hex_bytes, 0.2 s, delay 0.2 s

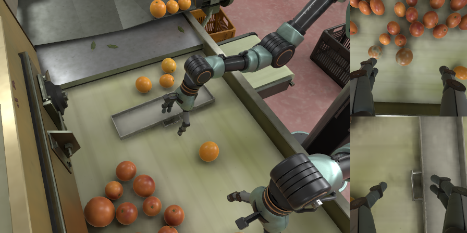R -6 825 568, -33 93 -16, -45 0 89, 92, tips 0 -55 146, 12 54 147, -12 54 147. L 170 662 160, -14 99 -7, -42 0 91, 126, tips 0 75 145, 12 -74 147, -12 -74 147. Camera 874, 0 82 58, 100 0 0

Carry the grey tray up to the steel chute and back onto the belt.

8008008008008008004548008008008008008008008008007FB8007FB800800800000800800800800800800800800800
